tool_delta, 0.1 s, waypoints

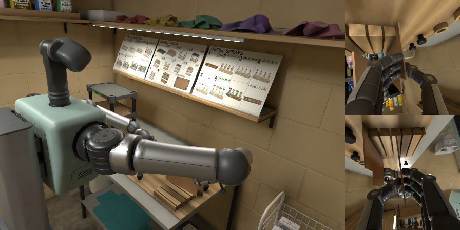R 152 660 899, -67 57 47, -61 -6 -79, 0, tips 0 -9 144, 23 7 147, 0 7 147, -23 8 146. L 64 723 1095, 81 53 -26, 44 -25 87, 0, tips 0 10 145, 23 -8 146, 0 -8 146, -23 -8 146. Base. Camera 1619, 2 37 93, 100 -6 0

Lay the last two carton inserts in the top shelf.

R500501500500500500501t500512494i500491496m500491496r500492496 L484506490506500500499t500484492i500507497m500507497r500509496 B500500500
